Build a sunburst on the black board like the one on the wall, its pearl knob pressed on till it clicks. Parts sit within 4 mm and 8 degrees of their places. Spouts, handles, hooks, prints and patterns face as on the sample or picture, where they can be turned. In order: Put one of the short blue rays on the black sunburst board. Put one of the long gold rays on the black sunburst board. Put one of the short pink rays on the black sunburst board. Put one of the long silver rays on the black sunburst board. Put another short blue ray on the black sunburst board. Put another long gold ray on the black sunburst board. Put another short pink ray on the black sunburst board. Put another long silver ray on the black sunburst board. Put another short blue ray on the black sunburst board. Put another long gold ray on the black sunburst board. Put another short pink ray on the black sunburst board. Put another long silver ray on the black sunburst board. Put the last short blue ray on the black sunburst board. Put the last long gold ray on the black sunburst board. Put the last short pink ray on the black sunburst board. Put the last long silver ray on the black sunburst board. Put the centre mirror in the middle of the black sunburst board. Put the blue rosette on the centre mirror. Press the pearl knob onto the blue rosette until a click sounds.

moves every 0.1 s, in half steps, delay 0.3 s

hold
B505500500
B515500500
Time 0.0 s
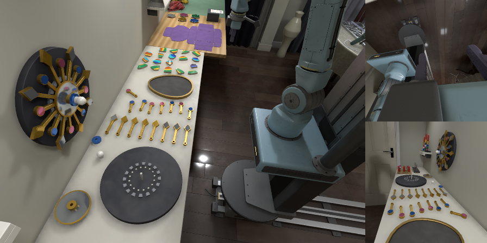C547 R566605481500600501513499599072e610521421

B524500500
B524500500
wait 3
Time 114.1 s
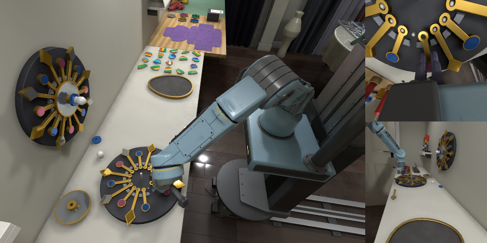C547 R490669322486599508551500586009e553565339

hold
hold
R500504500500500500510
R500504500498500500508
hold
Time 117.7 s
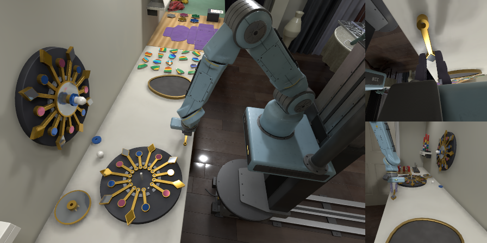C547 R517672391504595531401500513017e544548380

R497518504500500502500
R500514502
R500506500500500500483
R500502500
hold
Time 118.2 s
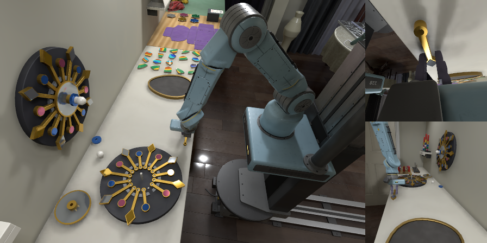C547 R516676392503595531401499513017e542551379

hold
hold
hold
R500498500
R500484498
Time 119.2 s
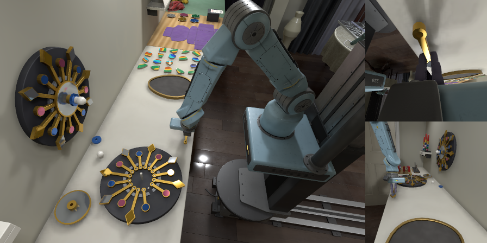C547 R516672391504595531401499516009e544549380

R463492397498588500500
R463498397498588500500
R461500398498586500500
R461502398498584500500
R463502399498586500500
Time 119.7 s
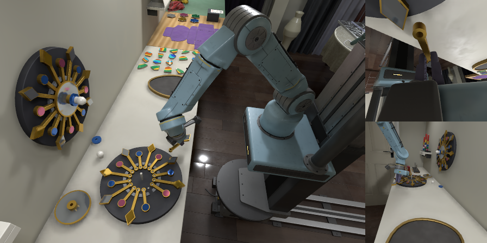C547 R507664367522595521435499576009e543551375

R463500399498586500500
R461500398500588500500
R462502403500586500500
R462504403498584500500
R463506407498580502500
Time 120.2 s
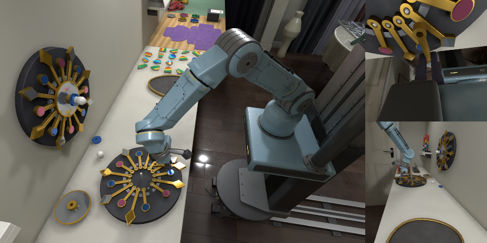C547 R497664340530595497509500600009e538561365

R472508425500566502500
R479510443500550500500
R486514467500530500500
R491516484500516502500
R497512495500508502500
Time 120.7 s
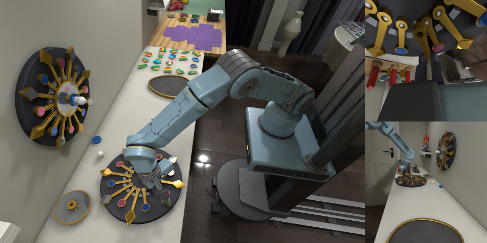C547 R488666316521595478572500569009e538569354

R500506500500502500500
R500502502
hold
hold
R500504502
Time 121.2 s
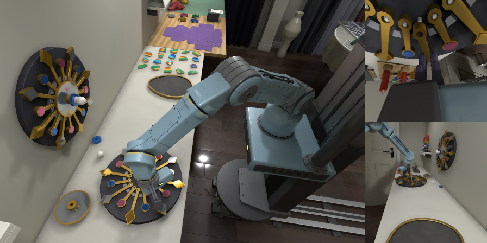C547 R487668312518595475580501560009e538572351

R500510502502500500500
R500516500
R500518500
R500514500
R500510500
hold
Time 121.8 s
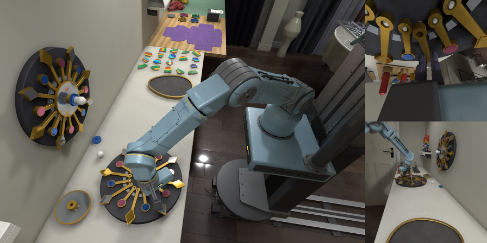C547 R486670312518595476580500560009e538574350

hold
R500504500502500500510
R500504500502500500508
hold
hold
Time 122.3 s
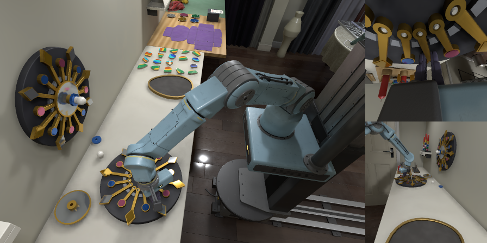C547 R486672312518595476580500560009e537575350

R500496500
R498486498
R490476498500506502500
R478468498501516506500
R455472499500532510523
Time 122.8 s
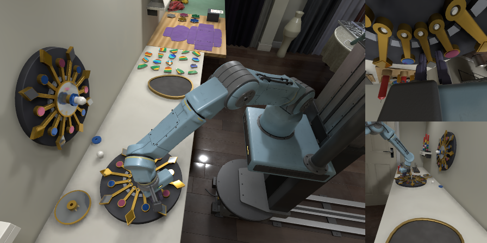C547 R486672312518595477580500560017e537575350

R429480500497554516500
R406488502494570521500
R396494500487578524500
R392498501479582524500
R389500504473582523500
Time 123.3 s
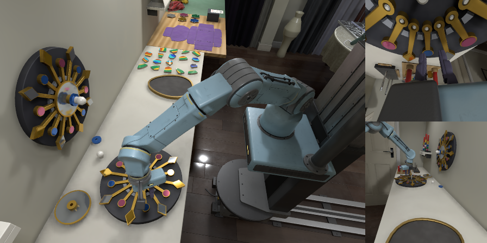C547 R474665312501596472594508533029e539573349

R389500503465580522500
R390502501459576522500
R391502503453570521500
R394502501447564520500
R404504503450556517500
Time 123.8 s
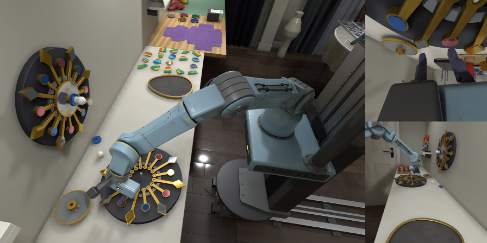C547 R445665312458584465587525457040e536581347

R422508503456542514500
R447510502467528510500
R464510505478518506500
R479506502487508504500
R491504502495502503500
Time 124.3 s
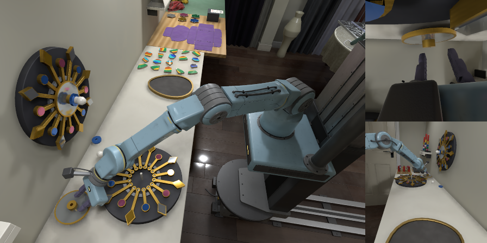C547 R423666312431562463553509416040e526596355

R498504502
hold
R500500498500500500500
hold
hold
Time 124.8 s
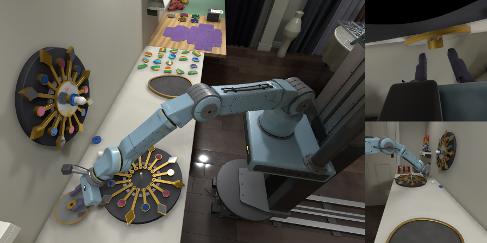C547 R417668313426555463546501411040e521602363

hold
R496508497
R494508491
R493508486
R496508489
R496514497
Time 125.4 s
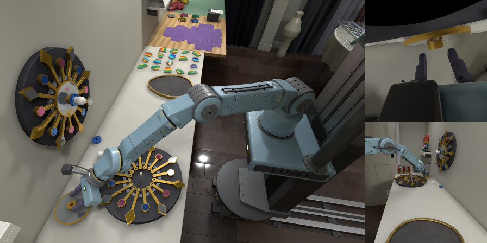C547 R417668313425555463545501411040e522603362

R498510500
R500508498
R500504500500500500460
hold
hold
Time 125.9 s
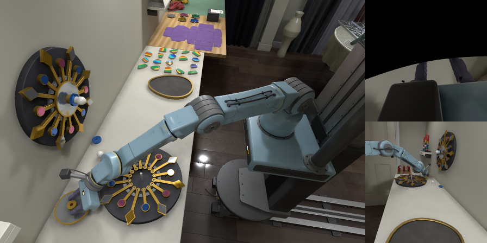C547 R416671311426556463545501411040e524608355

hold
hold
hold
R500498500
R500484500
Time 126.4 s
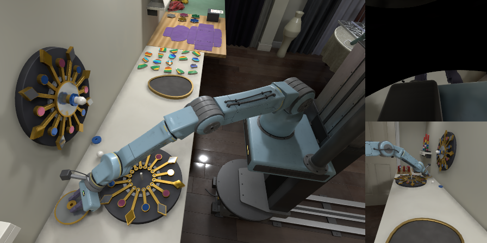C547 R416671311426556463546501411028e524609355

R502466500
R509442504
R518432510
R522454514
R518482512
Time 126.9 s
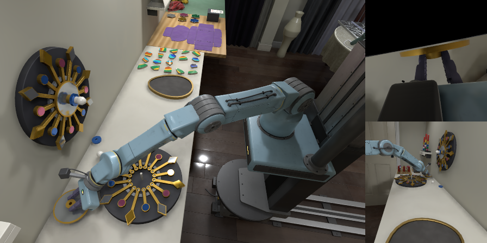C547 R416668311426556463545501411028e524606355

R513488507
R515484505498500500500
R515486505
R513492505
R513490505
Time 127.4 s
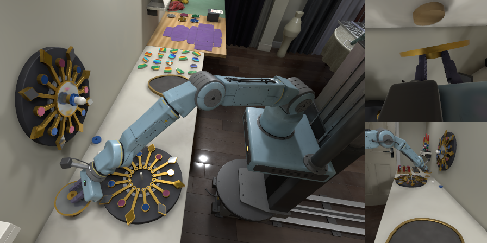C547 R421658313426556463546502411028e522592367

R513490509
R515490507
R515492507
R515492507
R515492507
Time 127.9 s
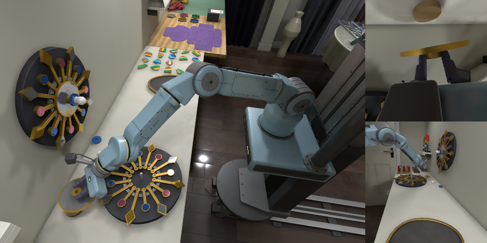C547 R425655315426556462546501411028e521588376

R515490507
R537494520
R573496535
R597494546500500500500
R605494547
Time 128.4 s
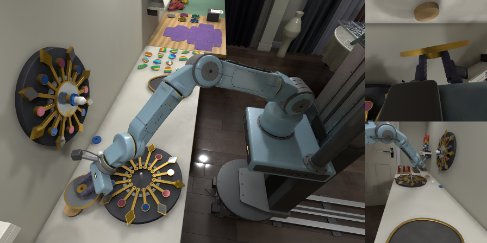C547 R429652317426555462546501411028e521585382

R609500548
R604504549
R591510543
R571514532
R545518521
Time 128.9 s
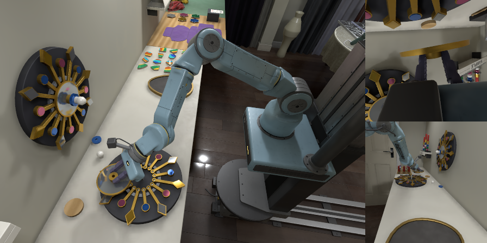C547 R453651328426555462546501411028e524576405

R524522511
R509518506
R502510502
R500504500
R500502500
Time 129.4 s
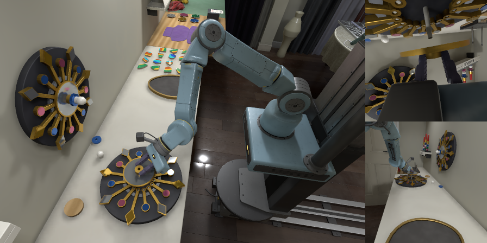C547 R470655336426555462546501411028e525575415

hold
hold
R502504500
R502508500502500500500
R502512500
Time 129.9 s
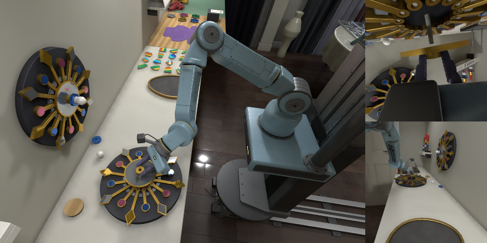C547 R470656336426555462546501411028e525576415

R500512500
R500518500
R500522500
R502526500
R502526500
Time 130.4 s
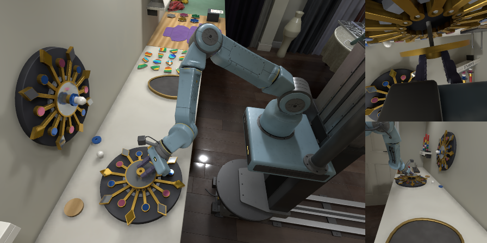C547 R470659336426556463546502411028e524578414

R500522500
R500518500
R500512502
R500506500
hold
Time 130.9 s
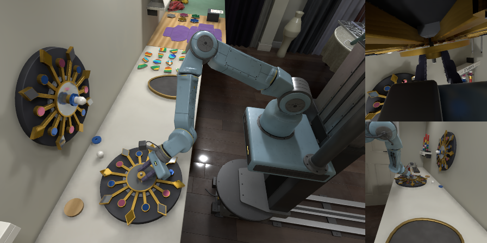C547 R470666336426556463546502411028e522584415

hold
R500506500500500500512
hold
hold
R500500500
hold
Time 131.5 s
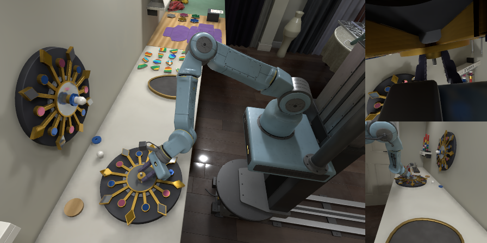C547 R470667336426555462546501411030e521585415

hold
R500494502
R497484505
R494474509500502500500
R487464514500504500500
R468464528500508500510
R442470554500516500500
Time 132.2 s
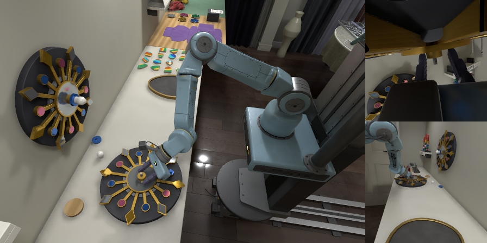C547 R470666336426555463546501411040e521584415

R422482574502522500500
R412490582502524500500
R408496586500526500500
R405500589500526502500
R407502588499526504500
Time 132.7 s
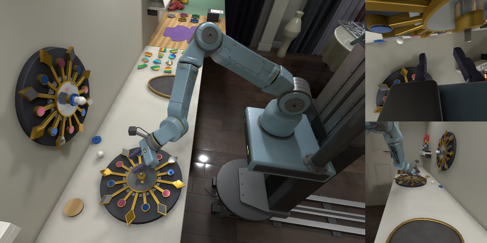C547 R458658348422555472535502406050e525578418

R407502590499526506500
R410512586498526508500
R417528579498524508500
R435546562499518506500
R462556537499510504500
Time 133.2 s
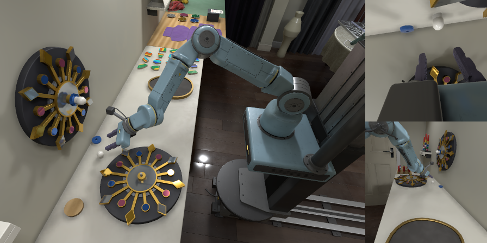C547 R433658371416553491512502401050e523582420

R483550515
R495536503
R500522500
R502514498
hold
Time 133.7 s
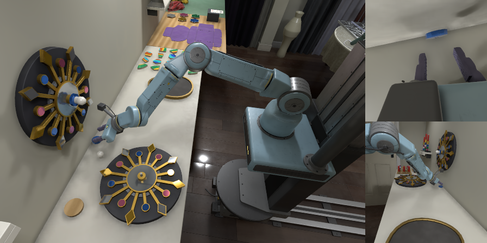C547 R418669386413550502498501400050e519597420

hold
hold
R495502497500502500500
R491506494
R491510494502500500500
R495512497
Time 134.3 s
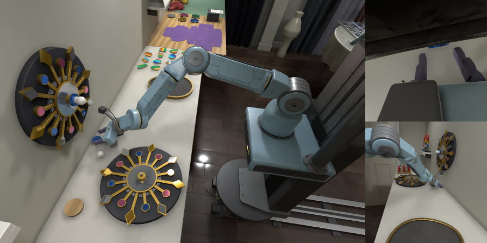C547 R418672386413550502498501400050e518600421

R496512497
R498510498
R500506500
R500502500500500500460
R500502500500500500460
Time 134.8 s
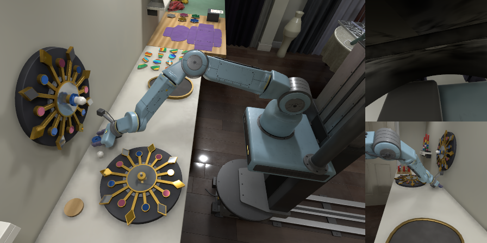C547 R416674384413549503497502400050e517603418

R500500500500500500460
R500500500500500500460
hold
hold
R502498498
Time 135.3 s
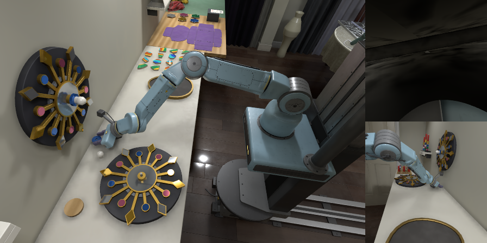C547 R416675384413549503497502400039e517604418

R511488498
R521474496
R528450491
R532430482
R544418464
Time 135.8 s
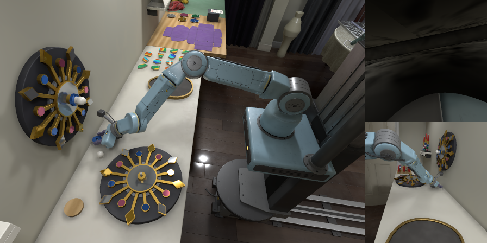C547 R417675384413549503497502400037e517603419

R556426446500502500500
R569446432
R576470425
R581490422500502500500
R583498419e502480458
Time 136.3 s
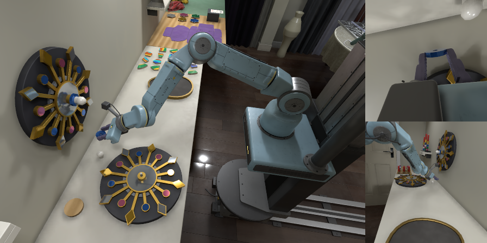C547 R428657377413549503497501400037e522585418

R589502420500502498500e501482453
R593502423500502498500e503482445
R591504422500502500500e504484438
R586508427e503490435
R566512444500502500500e501498445
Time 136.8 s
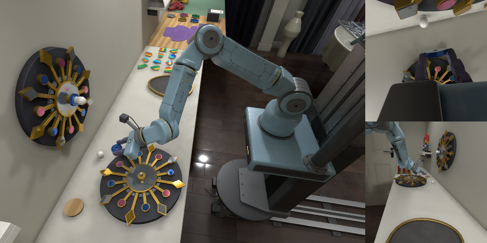C547 R450653356413549504496501400037e524575408

R549514459e498506457
R527518477
R512518490
R504514499
R500508500
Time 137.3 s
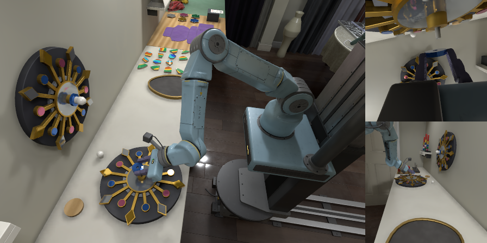C547 R471655339413549505495501400037e525574393

hold
hold
hold
R500504500502500498500
R500510500
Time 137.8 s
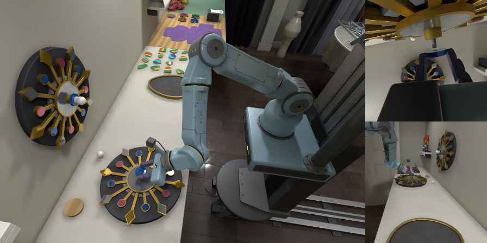C547 R472658338413549505495501400037e524575391

R500514500
R500516500
R500518500
R502520500
R502514500
R500508500
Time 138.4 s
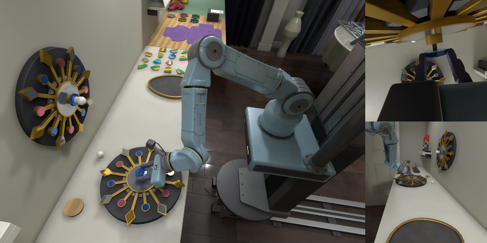C547 R472661338413550506495502400037e523577391

hold
hold
R500506500500500498512
hold
hold
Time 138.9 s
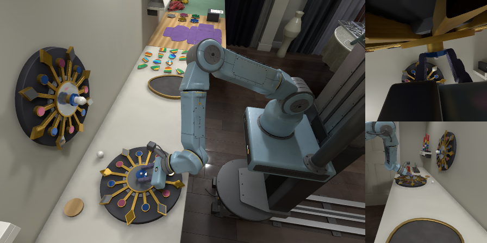C547 R472663338413549505495501400037e522579390

hold
R500494502
R499486506
R498474508504498499500
R493464507513492496500e512470513
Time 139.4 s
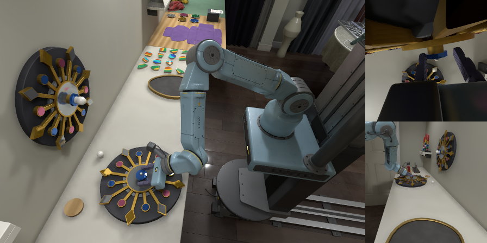C547 R472664338414550505495502400050e522580390

R482464507528482491488e523454498
R469472510546470483500e540432465
R465480509557460481500e548428444
R465484509554458482500e540448455
R467488512551462481500
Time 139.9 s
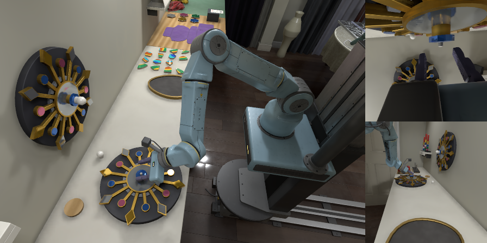C547 R469657340416553506505518402045e525572392

R467492512546462483500
R469496510544460484500
R471498511542462484500
R472496509542462484500
R474498509538462485500
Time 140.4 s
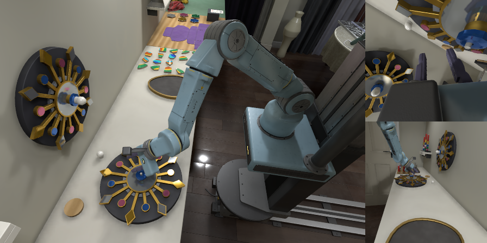C547 R460654343424564505543556429038e534561383

R474498509535460487500
R474500509535460487500
R474500509535460487500e484516519
R474500509533460486500e480522531
R473502513533460486500e480526531
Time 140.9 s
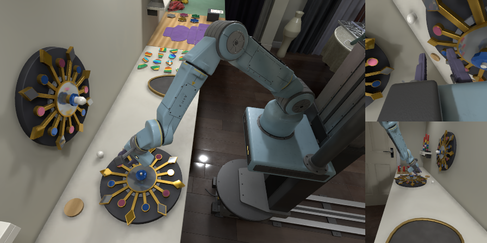C547 R454653345431572504568566468038e533561382

R473500511533458488500e480528529
R472502509533454486500
R469502510533452486500
R469504510533450486500
R469504510531448486500
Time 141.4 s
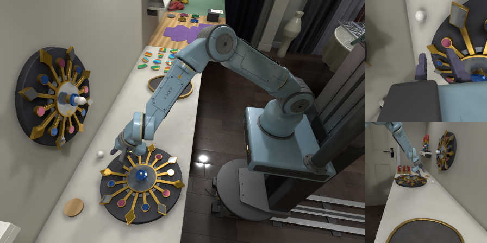C547 R446653348439579504579560516038e529567389

R469506512532446484500
R467508514532442484500
R465512511532438484500e471578523
R463518513532434484500e467602522
R462526515532432484500e470614506
